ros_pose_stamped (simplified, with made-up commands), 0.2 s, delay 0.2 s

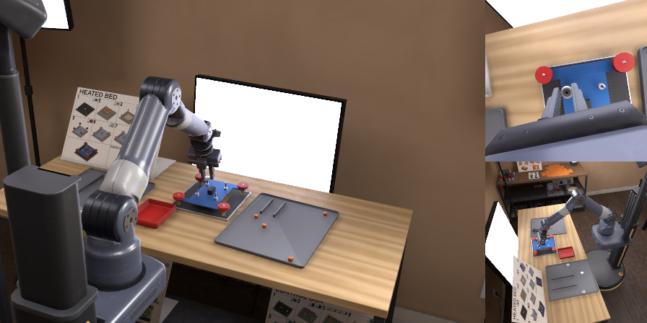R 704 34 76, 39 5 -92, 12 -99 0, 23. Base. Camera -966 -744 976, 85 33 -42, 37 -93 3
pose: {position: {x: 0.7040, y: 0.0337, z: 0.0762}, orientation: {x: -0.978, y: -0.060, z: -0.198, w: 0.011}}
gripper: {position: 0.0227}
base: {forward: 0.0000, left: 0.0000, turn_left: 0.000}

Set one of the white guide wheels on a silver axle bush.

pose: {position: {x: 0.7042, y: 0.0337, z: 0.0662}, orientation: {x: -0.978, y: -0.060, z: -0.198, w: 0.011}}
gripper: {position: 0.0002}
base: {forward: 0.0000, left: 0.0001, turn_left: 0.000}
